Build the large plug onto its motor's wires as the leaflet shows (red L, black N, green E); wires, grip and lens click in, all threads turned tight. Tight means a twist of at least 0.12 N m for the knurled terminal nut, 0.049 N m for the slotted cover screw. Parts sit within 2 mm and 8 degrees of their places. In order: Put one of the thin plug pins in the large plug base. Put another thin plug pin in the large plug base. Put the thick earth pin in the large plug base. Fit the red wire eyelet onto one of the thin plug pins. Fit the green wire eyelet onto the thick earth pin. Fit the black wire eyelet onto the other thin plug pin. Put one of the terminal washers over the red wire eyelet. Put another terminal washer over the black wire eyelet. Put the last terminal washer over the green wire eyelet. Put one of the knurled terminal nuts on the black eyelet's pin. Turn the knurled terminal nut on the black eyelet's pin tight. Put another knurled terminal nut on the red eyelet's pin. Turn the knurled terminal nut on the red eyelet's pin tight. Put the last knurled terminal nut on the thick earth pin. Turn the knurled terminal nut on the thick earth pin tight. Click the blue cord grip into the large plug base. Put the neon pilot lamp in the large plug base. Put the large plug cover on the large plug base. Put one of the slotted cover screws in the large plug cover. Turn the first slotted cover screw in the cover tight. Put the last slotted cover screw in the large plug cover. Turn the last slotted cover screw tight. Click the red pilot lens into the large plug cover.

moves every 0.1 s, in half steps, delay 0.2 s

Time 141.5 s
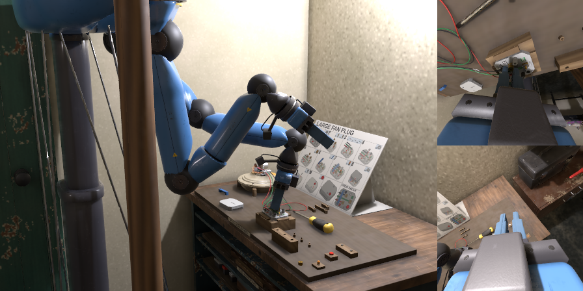C513 R574578568577564499498500400014e475599571 L545644628477597511456500410011e485569647

L505500504500614500500
L506500502500606500510
L504500501500564500504
L498500499500510500500
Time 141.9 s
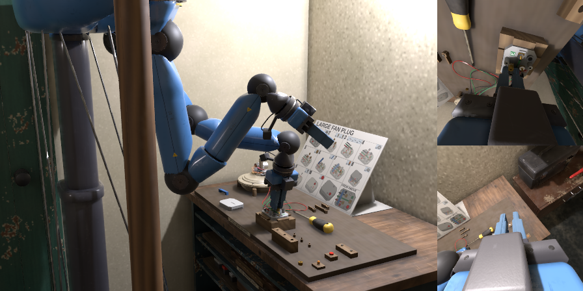C513 R574578568577564499498500400014e475599571 L547644630493597525404500473011e478575646

L494500498500452500500
L493500496498406499500
L493500496500388500500
L494500494499386502500
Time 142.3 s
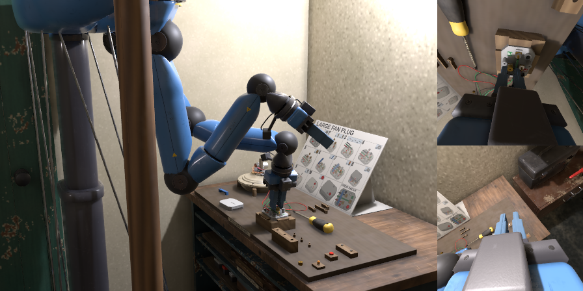C513 R574577567577564499498500400014e475599571 L546644629487597522415500448015e481573646

L494498492500386500500
L497498491500384500500
L499498491500384500500
L499498491500394500492
